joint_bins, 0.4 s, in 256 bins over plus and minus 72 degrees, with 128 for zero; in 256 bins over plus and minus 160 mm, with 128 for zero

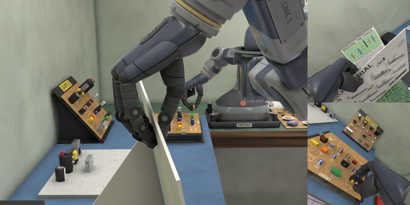R joints 90 82 -92 54 119 -61 -60, 435 -614 85, 5 2 -100, 97 25 6, 15, tips 15 30 124, 25 60 125, 7 61 125, -10 42 56, -22 42 51. L joints 104 102 -39 34 85 -110 -46, 170 714 377, -3 -10 -99, -97 -24 5, 0, tips 15 -39 124, 21 -52 125, 4 -49 123, -13 -48 122, -28 -50 109. Torso joints 535. Base. Camera 7 1209 531, 30 -93 -22, -95 -30 -3

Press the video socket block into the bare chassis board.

127 124 128 124 128 129 124 1 128 128 128 128 128 128 128 128 128 128 128 128 128 128 128 128 128 128 128 128 128 128 0 128 128 128 128 128 128 128 125 130 128 128 128 128 128 128 128 128 128 128
